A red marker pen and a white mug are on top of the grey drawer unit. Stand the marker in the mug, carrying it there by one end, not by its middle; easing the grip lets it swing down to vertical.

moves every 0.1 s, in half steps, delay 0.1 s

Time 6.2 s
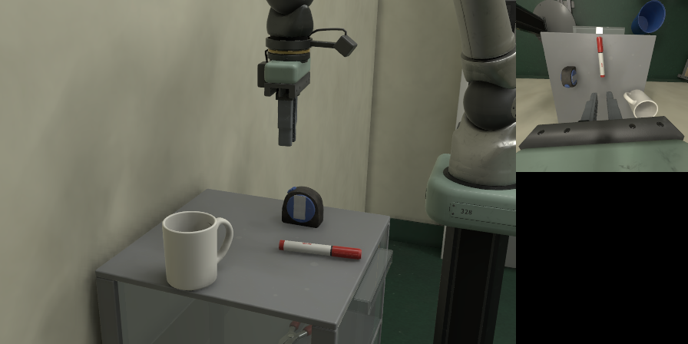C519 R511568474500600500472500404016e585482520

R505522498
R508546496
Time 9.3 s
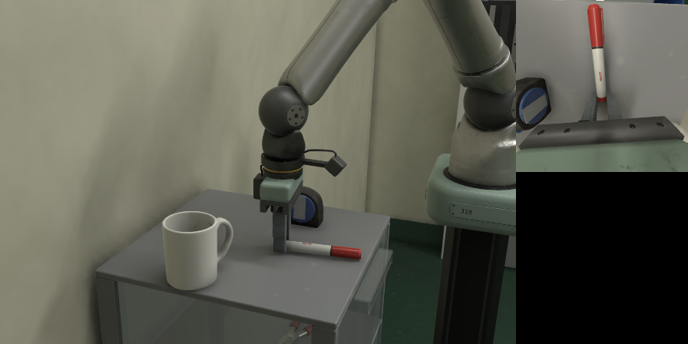C519 R510614474500600500473500404016e568495508

hold
hold
R500500500500500500496
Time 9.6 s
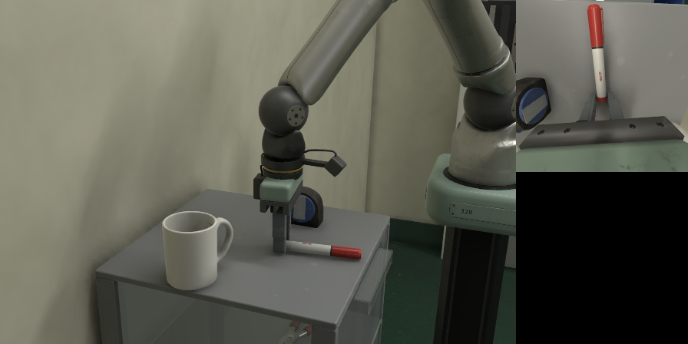C519 R510614474500600500473500404020e568495508

hold
hold
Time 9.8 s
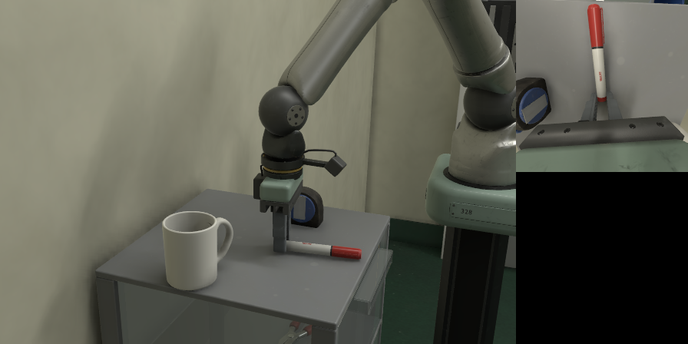C519 R510614474500600500473500404017e568495508

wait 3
R500480500
R500454500
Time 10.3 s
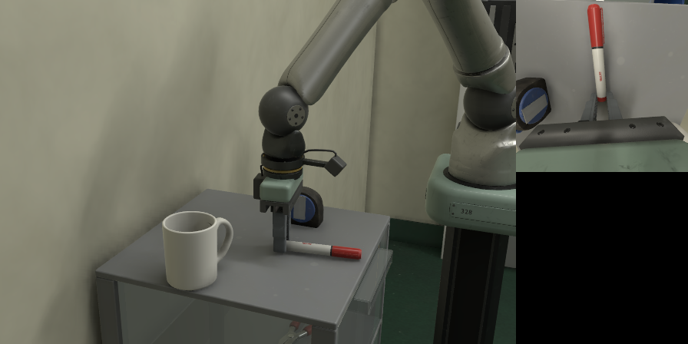C519 R510614474500600500473500404017e568495508

R502428501
R500410500
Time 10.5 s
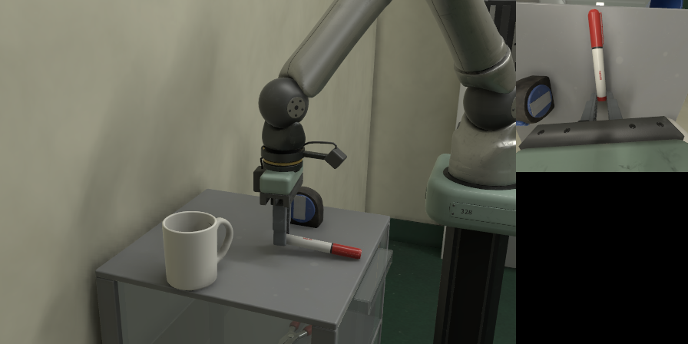C519 R510609474500600500473500404017e570493509

R500400500500502500500
R500398500
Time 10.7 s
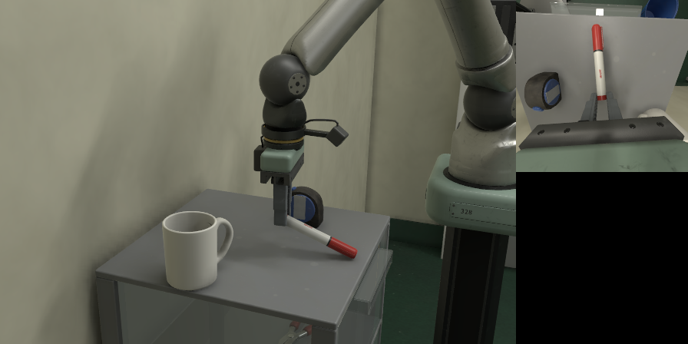C519 R510599474500600500473500404017e574489512

R500396500
R500400500
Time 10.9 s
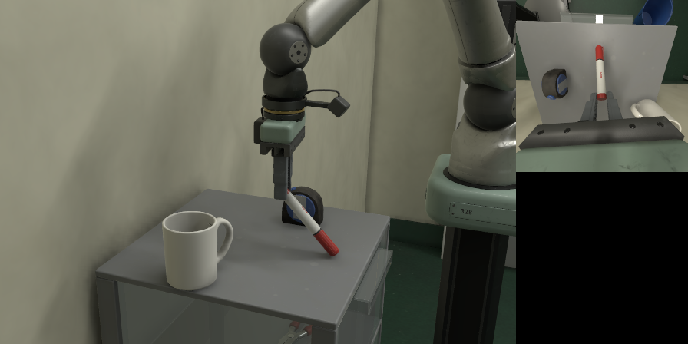C519 R510587474500600500472500404017e579486515

R500418500
R500438500
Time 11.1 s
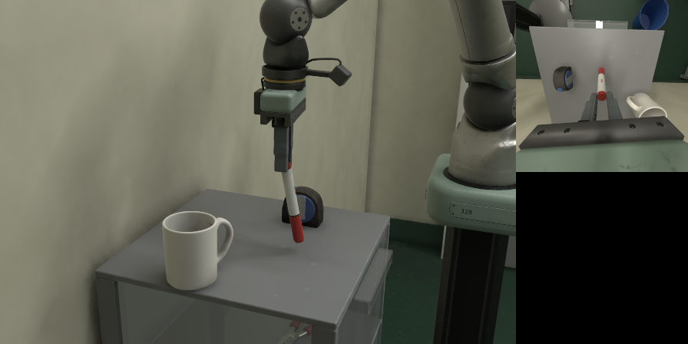C519 R510576474500600500472500404017e582483517

R500466500
hold
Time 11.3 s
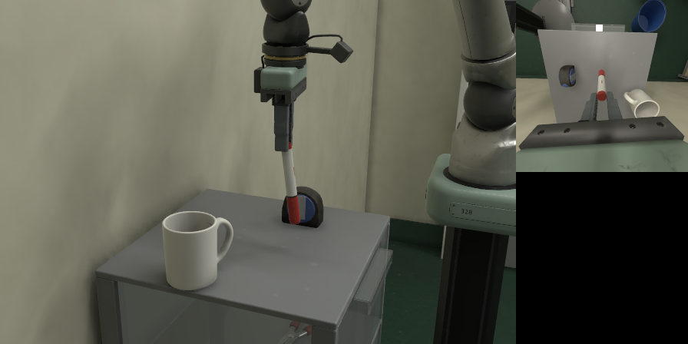C519 R510569474500600500472500404017e584482519

hold
hold
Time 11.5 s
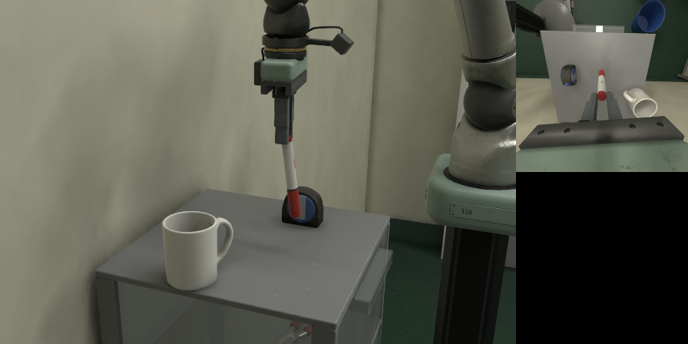C519 R510567474500600500472500404017e584482519

hold
R492474497497500503495
R480446491492500504500
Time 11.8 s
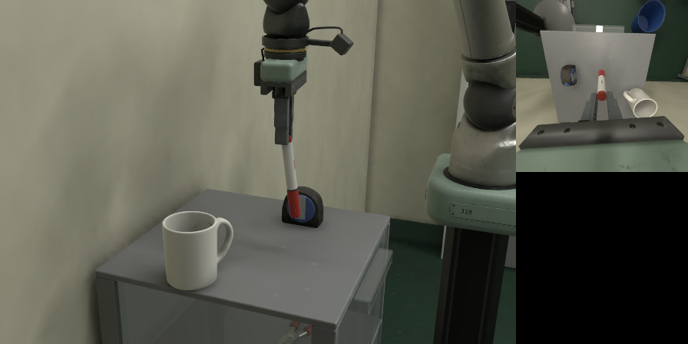C519 R510568474500600500472500404017e584482519

R453440478490502503500e472510500
R423450465491502501500
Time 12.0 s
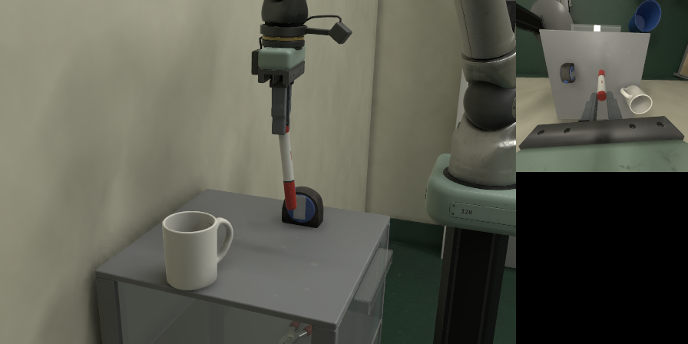C519 R508561473498600497472497404016e585482520

R406470459490502503500
R403486456488502504500
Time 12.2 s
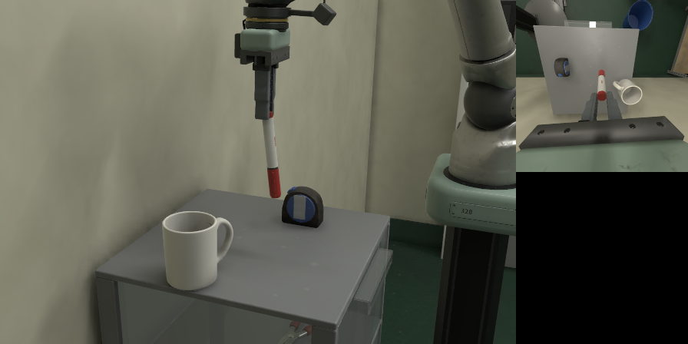C519 R497555469498600493471493404016e575487516

R399500457488500504500
R401510457490500505500
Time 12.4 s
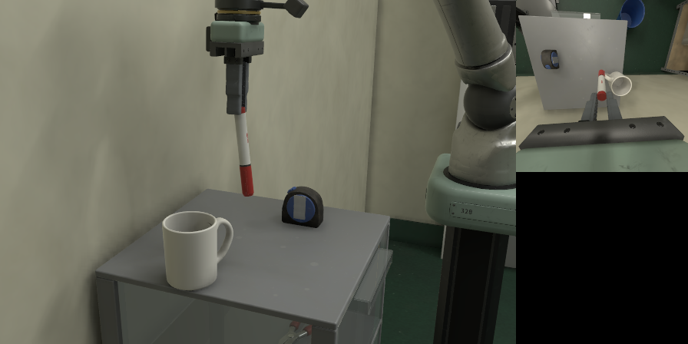C519 R489554465497599490471489405016e570491514

R425512466490502503500
R451510478492502504500
